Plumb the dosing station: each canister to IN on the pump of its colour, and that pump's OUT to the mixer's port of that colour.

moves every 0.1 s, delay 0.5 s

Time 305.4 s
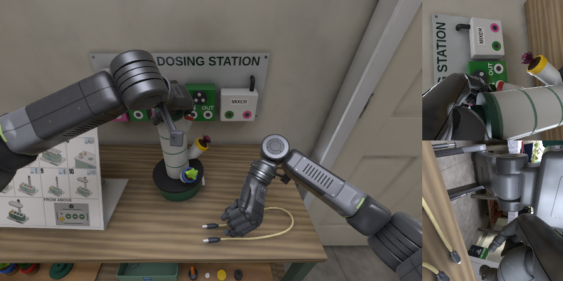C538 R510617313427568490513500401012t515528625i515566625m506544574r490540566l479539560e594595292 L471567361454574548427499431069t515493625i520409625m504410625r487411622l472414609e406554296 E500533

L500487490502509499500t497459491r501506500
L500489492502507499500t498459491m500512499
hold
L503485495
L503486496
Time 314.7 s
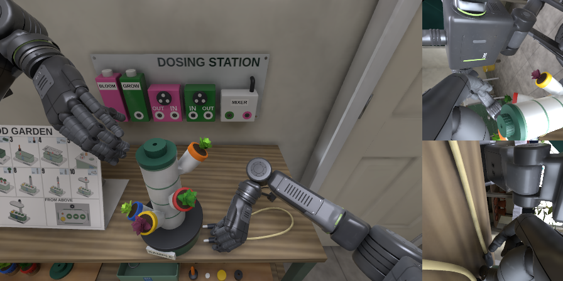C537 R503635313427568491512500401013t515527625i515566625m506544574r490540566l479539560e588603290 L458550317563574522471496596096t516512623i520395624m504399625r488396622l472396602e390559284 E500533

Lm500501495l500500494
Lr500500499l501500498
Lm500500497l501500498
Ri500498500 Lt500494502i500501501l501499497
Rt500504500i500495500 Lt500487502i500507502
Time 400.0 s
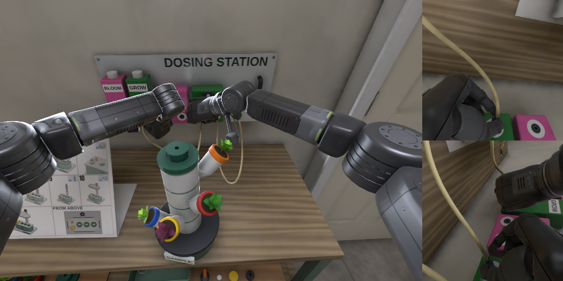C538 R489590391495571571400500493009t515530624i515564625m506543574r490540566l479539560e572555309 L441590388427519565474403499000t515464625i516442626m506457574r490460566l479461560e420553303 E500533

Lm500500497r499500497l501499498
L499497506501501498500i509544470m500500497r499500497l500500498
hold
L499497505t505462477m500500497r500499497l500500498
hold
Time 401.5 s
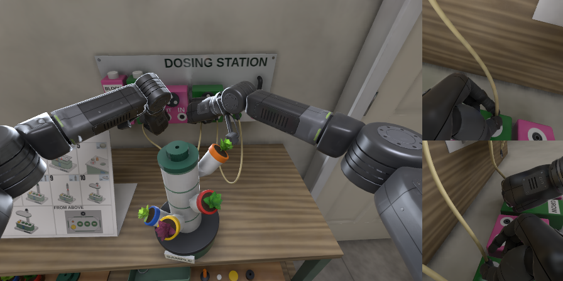C537 R489590392495570571400500493009t515530624i515564625m506543574r490540566l479539560e572555310 L439590391434537565449414498000t516459622i517444626m507455563r490458556l478459552e414555301 E500533

R502500501t500501500 L500497504
R502500502500500501500t500505500i501496500 L500497501
L500498497e495497498
Rt499505500i500496500 L500499495
R501498498t500505500i500496500
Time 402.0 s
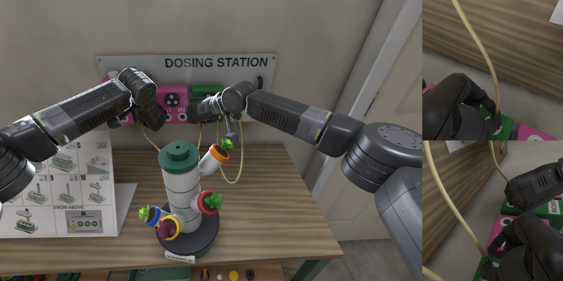C537 R489590392495570571400500493009t515530624i515564625m506543574r490540566l479539560e572555310 L439590391440545566438422497000t516459622i517444626m507455563r490457556l478458551e411556300 E500533

Rt500499500
Ri500496500
Ri500496500
Ri500496501
Ri501495500
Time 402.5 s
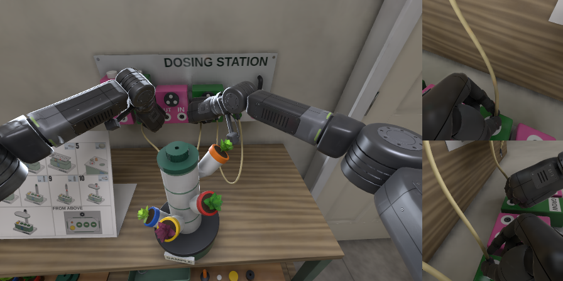C538 R489590392494571570400500493003t515534625i516560625m506543574r490540566l479539560e572556309 L439590389440544566438422496000t515459622i517444626m507455563r490457556l478458551e409555298 E500533

R501497499t500509498i501492497r500500499l500500499
R501496500t502523491i504480489m500500497r500500497l500500498
R502496502500500502500t502526490i504478489l501500497 L502498497
R504496504500500504500t502523492i504480491m500500497r500500497
R505497505500500506500t502526489i504476488m500500497r500500497l501501497
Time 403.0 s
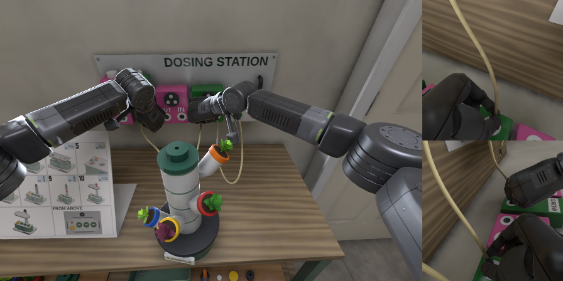C538 R489590391494571571400500493002t515533625i516556627m506543574r490540566l479539560e573555309 L439590389440544567437422496000t514458622i516443626m507455563r490457556l478458551e408555297 E500533

R505498507500500507500t502530487i505471485m500500497r500500497 Lm500499500
R505499507t503533483i507467481m500500497r500500497l500500498
Rt503537480i507464477m500500497r500500497l500500498
Rt504540477i508461474m500500497l500500498
Rt504541475i509459472m500500497r500501497l500501498
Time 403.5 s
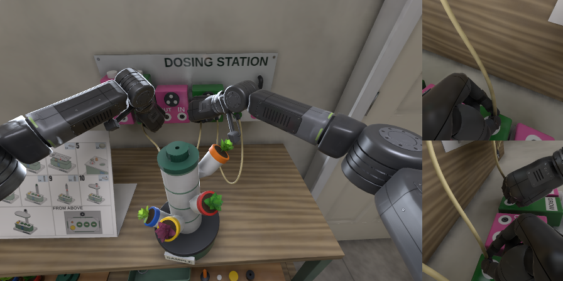C538 R489589392492571570400496492000t517537624i516554625m506543571r490540563l479539557e573556309 L439590389440544567438422495000t514458622i516444626m507455563r490457556l478458551e408555298 E500533

Rt504541475m500500497l500501498
R504499506501501504500m500501498
R505500506500501509500
R506500507500501514500m500501499r500501499l500501499
R507500509500501517500
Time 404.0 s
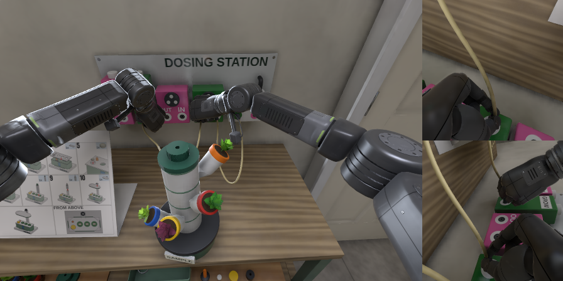C537 R489589393488571569401491492000t517538624i517555625m506544566r490540559l479540553e574559309 L439590390440544567438422495000t514458622i516444626m507455563r490457556l478458551e409555298 E500533

R508500510501501517500
R508500510501501517500r499502499
R506501507500501513500
R505500507
R504499507501502502500
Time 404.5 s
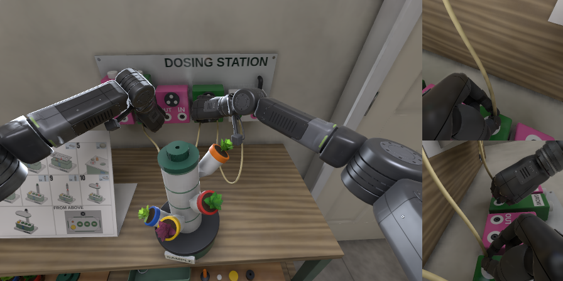C537 R489589394477570568403475492000t518539623i517555625m506545563r490541557l478541551e576565309 L438590390440544567438422495000t514458622i516444626m507455563r490457556l478458551e408555298 E500533

hold
hold
R503499504e500497501 Lt507465479i510545470
R502499501e503496500 L503498497t505475487i507534481m500500502r499501502l500501501
R501499498 Lt502497498i502510494m500502507r500502506l501502505
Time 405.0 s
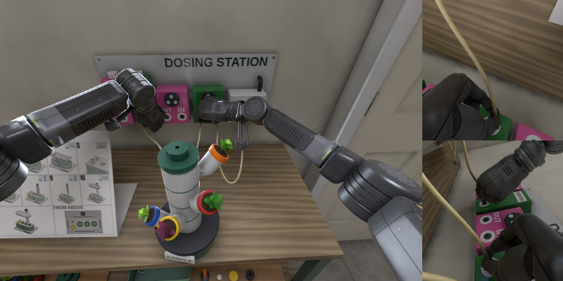C537 R490589395465565567409459492000t518539623i517555625m506545563r490543556l478541551e578574307 L439590390440544567438422495000t514458622i516444626m507455563r490457556l478458551e409555299 E500533

R499499494 L504496496t501512502i499492499m500501507r500501506
L507493492t501515502i499489499m500501508r500502508
R499498496t505538478i509460474m500500499 L511487487t501515502i498487500m500500505l500500502
R500498497i509459473 L512485484t500507501i499493500m500501504l500500502
Rt507539476i510458471 L512484484i500498500
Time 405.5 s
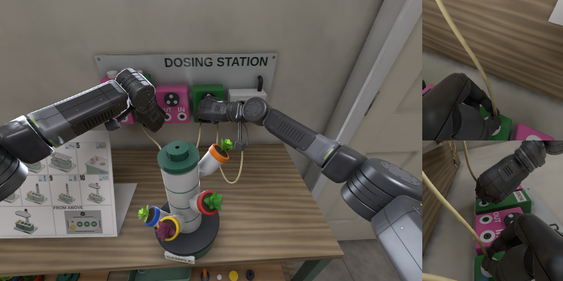C538 R490589394465565568409459493000t516539623i516555625m506545563r490543556l478541551e579573306 L439590389440544566438422495000t514459622i516444626m507455565r490458558l478459552e409555298 E500533

Rt507537478i509459472 L512485486t500499500i500501500r500500501l500500502
Rt507531483i508463477m500500501 L510488489
Rt506527487i507467482 L506493493i500501501
Rt506522490i506471486m500500502r500500501l501500501 Ll501501501
Rt505517493i505476489m500499502r500499502l501500502
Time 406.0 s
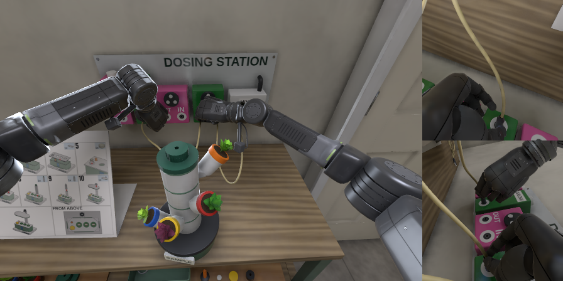C538 R490589393466564569409459493000t513543622i516554625m506545562r490543556l478541551e580572306 L443585384440544567438422495015t515474624i515432625m507457574r490460566l478460557e407553297 E500533

Rt504513495i503481492m500499503r500499503l501499502
Rt504508498i503486495m500499503r500499503l500499502
Rt502503500i500494498m500500503r500499503l500499503
Rm500500503r500499503
Ri499494498m500500503l501499502 L499500500
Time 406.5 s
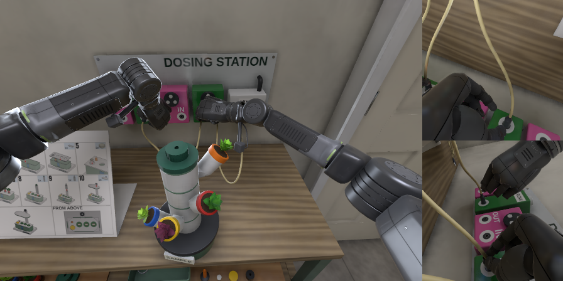C538 R490589393466564568409459493000t512543623i516554626m506545564r490542557l478541552e580572306 L446582381440544567438422495013t515473624i515433626m507457574r490460566l479461559e408552298 E500533

Rr500500502l501499502 L499500500
Rm500500502 L499500500
Rt504505498i501492497
hold
hold
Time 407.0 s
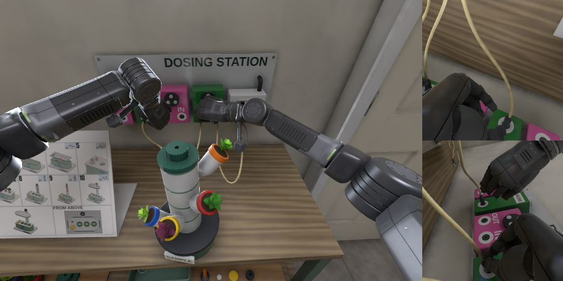C537 R490588393466564568409459493000t512542623i517551625m506544568r490541561l478540555e580572306 L446582382440544567438422496013t515473624i515433626m507457574r490460566l479461559e408552298 E500533

hold
Rt504503499i501495498
R499502500t503496501i499504500m500500502r500500502l500500501
Rt503488501i498513500m500500503l500500502
Rt503486501i498515500m500500503r500500502
Rt503486501i499513500r500500502l500500502
Ri499506500
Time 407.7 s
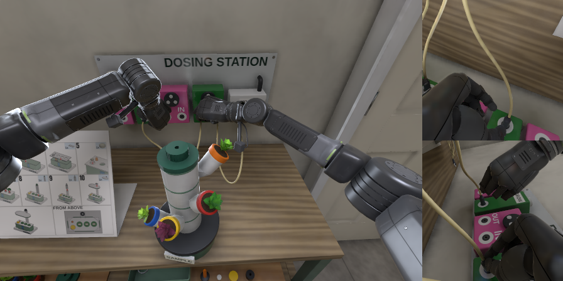C537 R490588393466564568409459493000t512542623i517551625m506544571r490541563l479539557e580572306 L446582382440544567438422496013t515473624i515433626m507457574r490460566l479461559e408552298 E500533

Rt500498500i500502500r500499501 L501498498
hold
R501498498
Rt500501500
R502496496 L499496497500501498500
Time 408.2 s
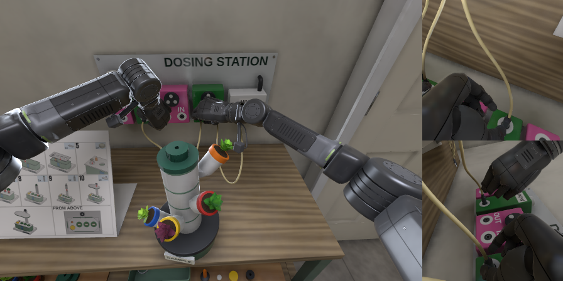C538 R489589393466565568409459493012t515527624i515565625m506544574r490541565l478539559e580572306 L446583382440544566438422496013t515473624i515433626m507457574r490460566l479461559e408552297 E500533

R503492493 L497491492499502495500
R505484488 L495484487499502492500
R507479484 L494479483499503490500
R507469480500500499500 L492471477499505486500
R505458478499500496500e516462497 L489464470498506481500
R500447477499499493500e508452499 L486457465497507478500
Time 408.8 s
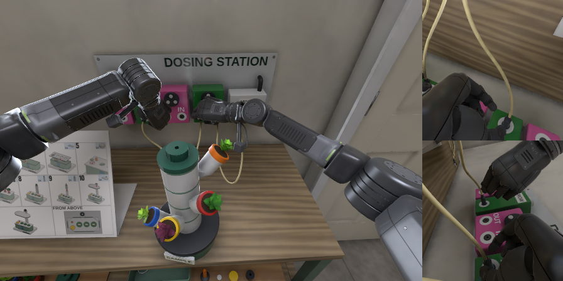C538 R490588392466565568409459493013t515527624i515566625m506544574r490540566l478539560e581571306 L446582381441545567436423496013t515473624i515433626m507457574r490460566l479461559e406552296 E500533

R495443478498499491500e500451499 L485455463497507476500
R492443478498499490500e492454500 L485454463497508475500e470497471
R492444477498499490500e490456498 L485456463497508475500
R492444474498499491500e489456496 L486455464497508475500
R491447469498499491500 L487457464497508476500
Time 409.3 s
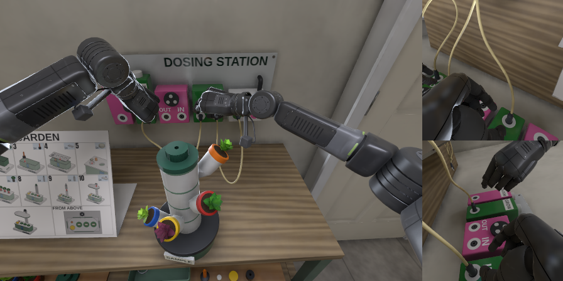C538 R492577385467565568408461493013t515527624i515566625m506544574r490540566l478539560e588562304 L443571372456557570422437502013t515473624i515433626m507457574r490460566l479461559e396551289 E500533

R489450464499499491500 L488461468497507479500
R489454461499499492500 L490469473497506482500
R489456459499499493500e489463488 L494479483498504488500
R489457458498499493500 L498489492
R489459457499499492500
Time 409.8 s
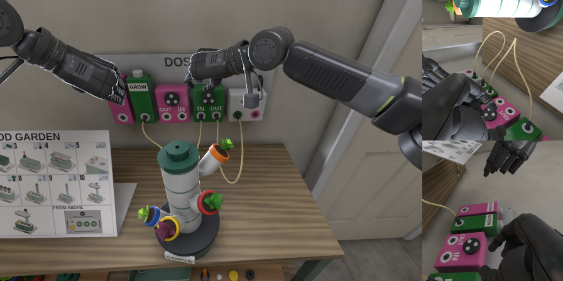C538 R490549374477572566403476492013t515527624i515566625m506544574r490540566l478539560e587539303 L438550354492570571405474515013t515473624i515433626m507457574r490460566l479461559e382550275 E500533

R489461458499499493500
R490465463499500494500
R492471469499500495500
R495481479e489483490
R499491490
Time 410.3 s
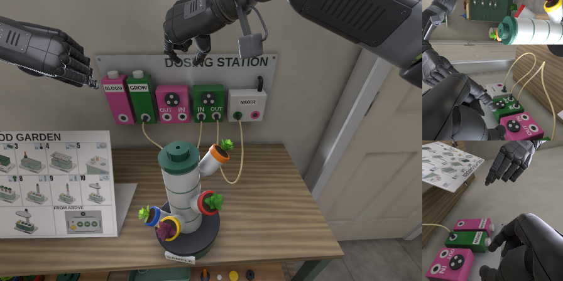C537 R485527356486575564401489491013t515527624i515566625m506544574r490540566l478539560e581520298 L434537344517571568403500524013t515473624i515433626m507457574r490460566l479461559e378551269 E500533

hold
hold
hold
hold
hold
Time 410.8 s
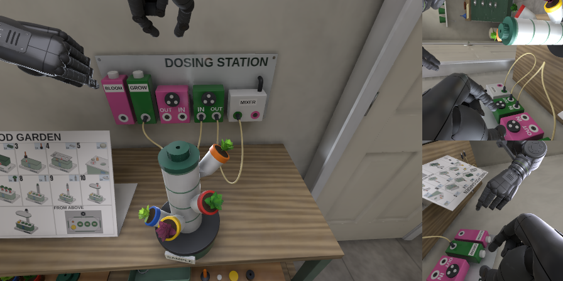C537 R481512339493577563400499490013t515527624i515566625m506544574r490540566l478539560e574507292 L435537344517571568403500524013t515473624i515433626m507457574r490460566l479461559e378551269 E500533

L502498498
L503498498
hold
hold
hold
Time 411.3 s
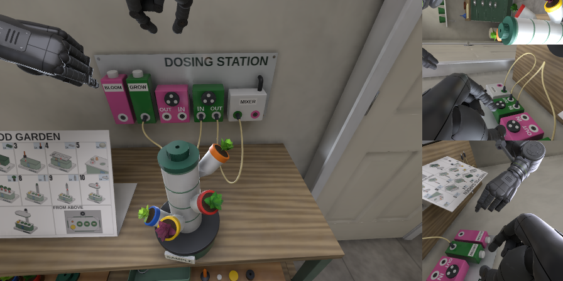C538 R481511338493577563400499490013t515527624i515566625m506544574r490540566l478539560e574507292 L435537343517571568403500524013t515473624i515433626m507457574r490460566l479461559e378551269 E500533

hold
B500503500
B500507500
B500512500
B499517501
B499522501
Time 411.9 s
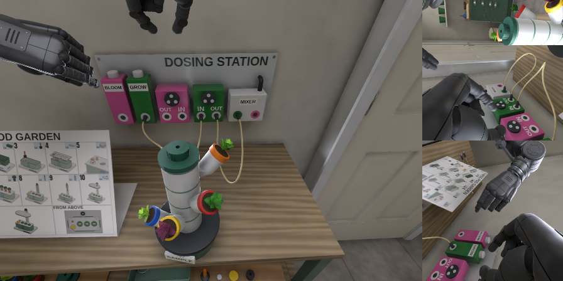C538 R481511338493577563400499490013t515527624i515566625m506544574r490540566l478539560e574507292 L435537343517571568403500524013t515473624i515433626m507457574r490460566l479461559e378551269 E500533

L499499498 B499527502
B499531502
B499536502
B499540501
B499544501
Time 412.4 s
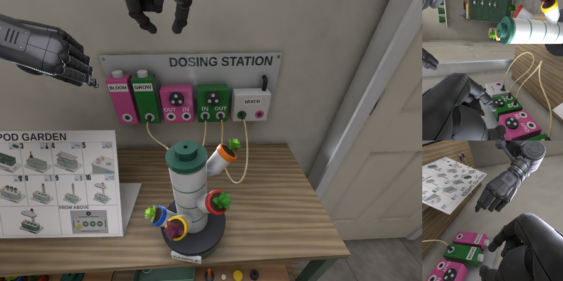C538 R480511338493577563400499490013t515527624i515566625m506544574r490540566l478539560e573507292 L435537343516571568403500524013t515473624i515433626m507457574r490460566l479461559e377551269 E500533

B498548502
B498551503
B498555503
B499557502
B498559502
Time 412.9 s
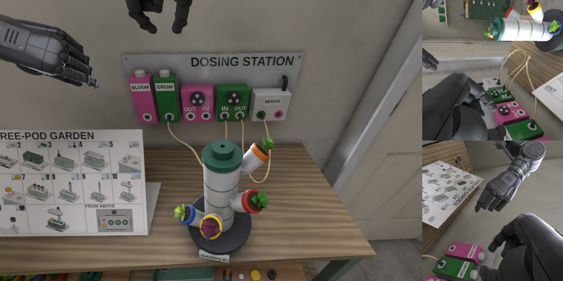C538 R480511338493577563400499490013t515527624i515566625m506544574r490540566l478539560e576507292 L435537343516571568403500524013t515473624i515433626m507457574r490460566l479461559e379551269 E500533

B498561503
B498564503
B498566503
B498567503
B498568503
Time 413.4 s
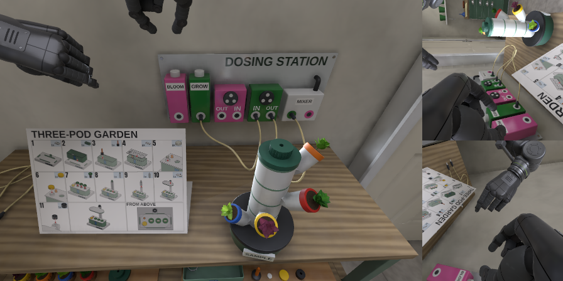C538 R480511338493577563400499490013t515527624i515566625m506544574r490540566l478539560e574507292 L435537343517571568403500524013t515473624i515433626m507457574r490460566l479461559e378551269 E500533

B498568503
B498569503
B498568503
B498568503
B498567503
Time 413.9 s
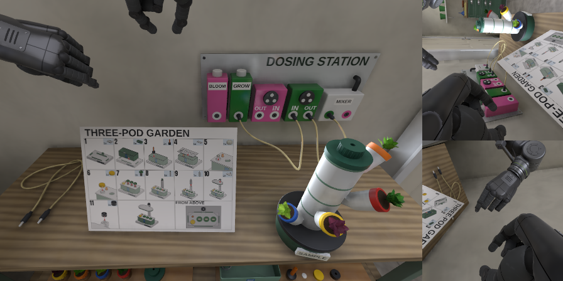C538 R481511338493577563400499490013t515527624i515566625m506544574r490540566l478539560e578507292 L435537343517571568403500524013t515473624i515433626m507457574r490460566l479461559e381551269 E500533

B498566503
B498563503
B498563503
B498560503
B498557502
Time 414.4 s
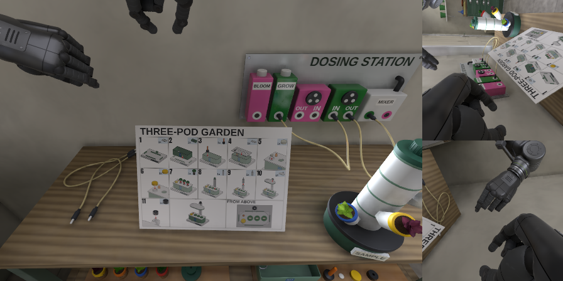C538 R481511338493577563400499490013t515527624i515566625m506544574r490540566l478539560e574507292 L435537343517571568403500524013t515473624i515433626m507457574r490460566l479461559e378551269 E500533

B498553502
B498551502
B499548502
B499543502
B499539502
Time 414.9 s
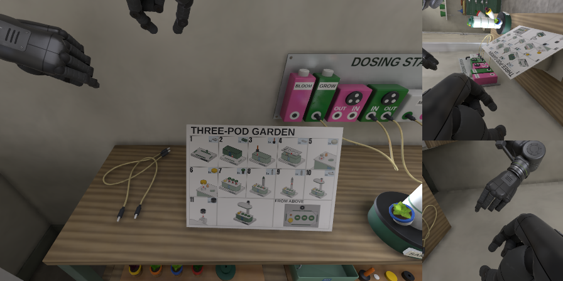C538 R481511338493577563400499490013t515527624i515566625m506544574r490540566l478539560e575507292 L435537343517571568403500524013t515473624i515433626m507457574r490460566l479461559e378551269 E500533

B499535502
R503498498500500500500 B499531501
B499526501
B499521501
B500517501
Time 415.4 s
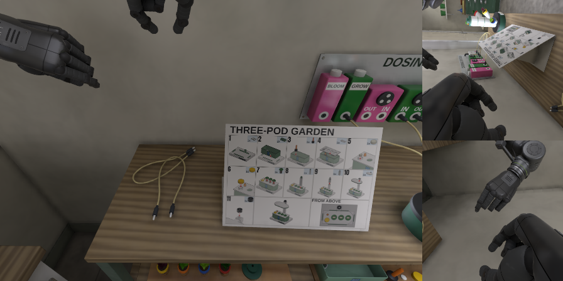C538 R481511339493577563400499490013t515527624i515566625m506544574r490540566l478539560e577507292 L435537343517571568403500524013t515473624i515433626m507457574r490460566l479461559e380551269 E500533

R503499499 B500512501
B500507500
hold
hold
hold
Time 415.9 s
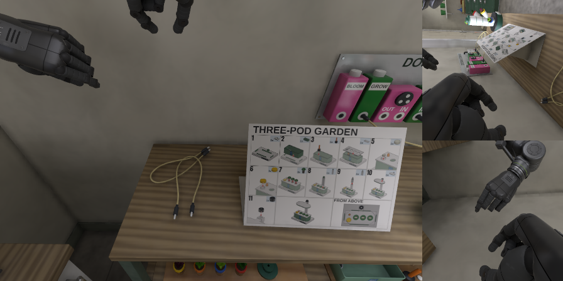C538 R481511338493577563400499490013t515527624i515566625m506544574r490540566l478539560e576507292 L435537343517571568403500524013t515473624i515433626m507457574r490460566l479461559e379551269 E500533

hold
hold
hold
hold
hold
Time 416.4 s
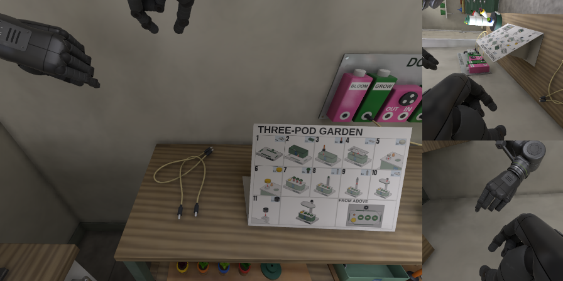C538 R481511339493577563400499490013t515527624i515566625m506544574r490540566l478539560e574507292 L435537343517571568403500524013t515473624i515433626m507457574r490460566l479461559e378551269 E500533

E501500
E512502
E537505
E571510
E605515
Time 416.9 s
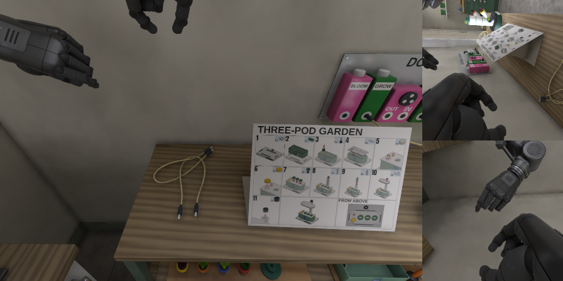C538 R481511338493577563400499490013t515527624i515566625m506544574r490540566l478539560e574507292 L435537343517571568403500524013t515473624i515433626m507457574r490460566l479461559e378551269 E500533

E631519
E646521
E647521
E635520
E610516
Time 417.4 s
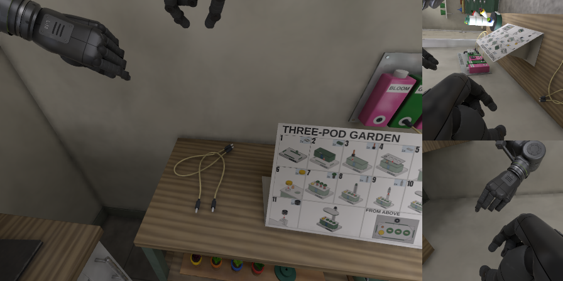C539 R500511341504577564400499507013t515527624i515566625m506544574r490540566l478539560e584506279 L455537353528571565408500540013t515473624i515433626m507457574r490460566l479461559e386550289 E510534

E574511
hold
hold
hold
hold
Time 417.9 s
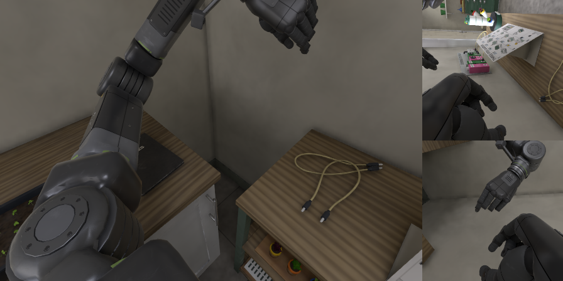C543 R580509312547577543434499575013t515527624i515566625m506544574r490540566l478539560e597504209 L556535351565571527462500592013t515473624i515433626m507457574r490460566l479461559e463549354 E554541

hold
hold
hold
E491499
E469495
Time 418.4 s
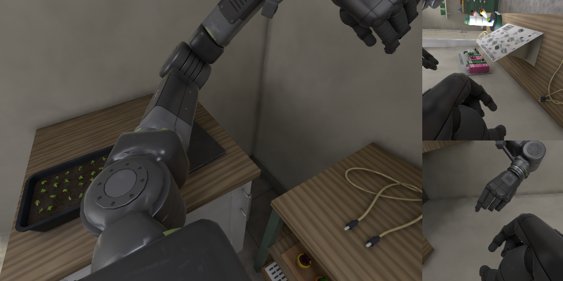C544 R590509300553577536445499583013t515527624i515566625m506544574r490540566l478539560e593504196 L573535343568571518475500597013t515473624i515433626m507457574r490460566l479461559e480549358 E562542

E436491
E401485
E373482
E356479
E352479
E362480
E384483
E418488
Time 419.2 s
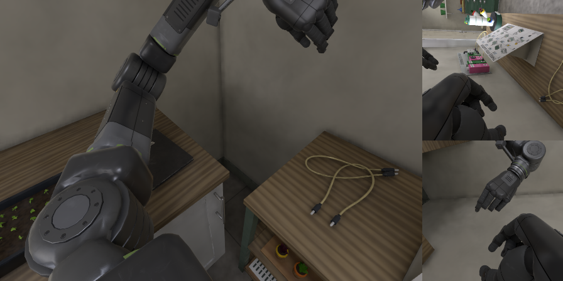C543 R569509320541577548425499566013t515527624i515566625m506544574r490540566l478539560e599505220 L541535357561571535451500587013t515473624i515433626m507457574r490460566l479461559e447549348 E547540

hold
hold
hold
hold
hold
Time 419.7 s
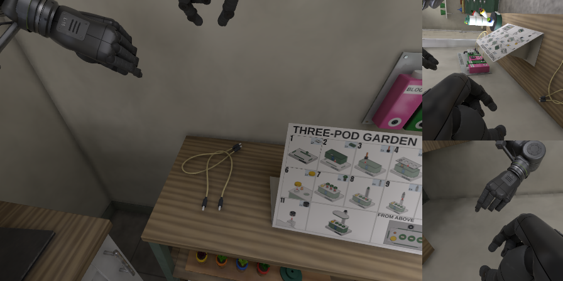C538 R489511340498577564400499498013t515527624i515566625m506544574r490540566l478539560e579506286 L444537348521571567405500531013t515473624i515433626m507457574r490460566l479461559e381551278 E504534

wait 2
R502513498
R503528497501501500500
R504543496502501500500 L501499499
R504548495502501500500e519514504
R504553495502501500500e518514503
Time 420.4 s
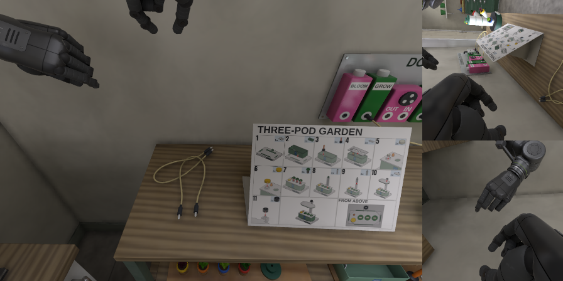C537 R481511338493577563400499490013t515527624i515566625m506544574r490540566l478539560e574507292 L435537343517571568403500524013t515473624i515433626m507457574r490460566l479461559e378551269 E500533

R504554495502502500500e515513503
R505556494e513516505
R504555494501501500500
R505556495501501500500
R504556495502501500500
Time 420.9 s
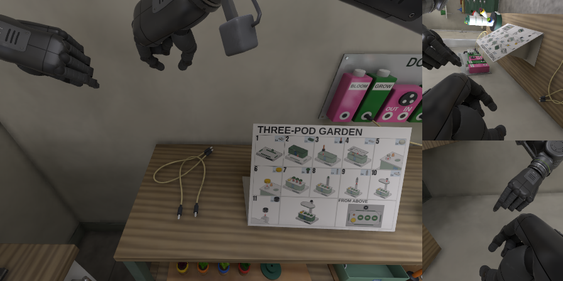C537 R482529337494576565400499492013t515527624i515566625m506544574r490540566l478539560e580512294 L435537343517571568403500524013t515473624i515433626m507457574r490460566l479461559e378551269 E500533

R504555495502502500500
R504555494502502500500e501525511
R504554495502501500500e502528511
R505555495502501500500e500533512
R505556495502501500500e501540512
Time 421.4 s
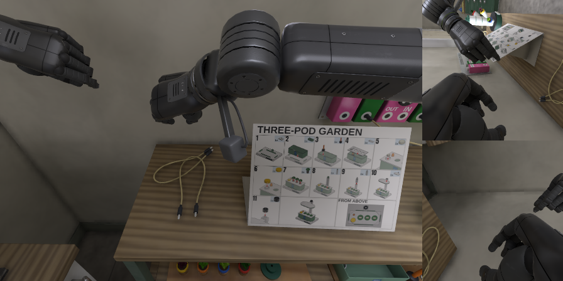C537 R484557336496574567400500494013t515527624i515566625m506544574r490540566l478539560e586520296 L435537343517571568403500524013t515473624i515433626m507457574r490460566l479461559e378551269 E500533

R504555495502502500500e500542511
R504556496502502500500e498545509
R504554495502501500500e498545506
R504554495502501500500e499547504
R504551496503501500500e499546501
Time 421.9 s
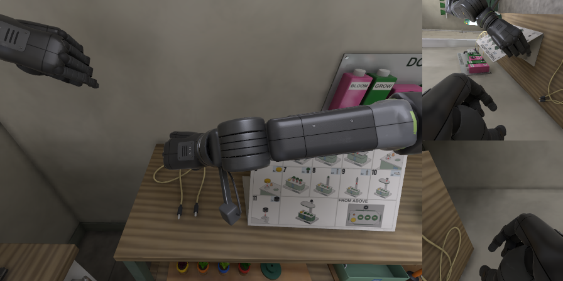C537 R485588333498572570400500497013t515527624i515566625m506544574r490540566l478539560e588537303 L435537343517571568403500524013t515473624i515433626m507457574r490460566l479461559e378551269 E500533

R504545497e498539499
R503537496502501500500e499532498
R502522497e499519498
Re499507499
R501499500
